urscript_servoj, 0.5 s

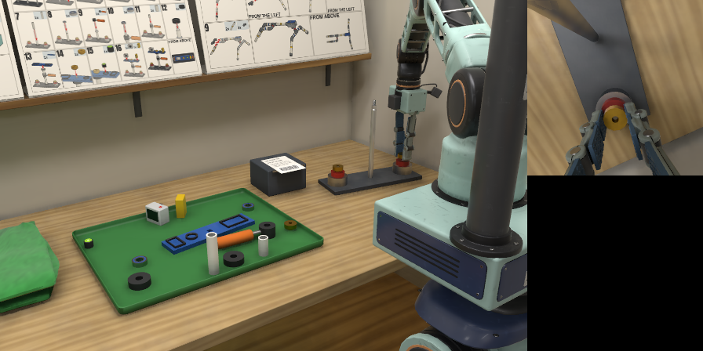R joints 32 60 -8 64 8 57 -118, 547 -378 78, 0 0 -100, 98 -21 0, 27. Torso joints 437. Base. Camera -451 705 568, 79 -49 -36, -53 -85 -2
servoj([0.5593, 1.0498, -0.1394, 1.1093, 0.1461, 0.9878, -2.0641])
rq_move(205)
set_torso([0.437])
set_base([0.000, 0.000, 0.0000])

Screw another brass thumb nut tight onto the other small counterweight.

servoj([0.4982, 1.0606, -0.2580, 1.1091, 0.2679, 0.9986, -1.5083])
rq_move(255)
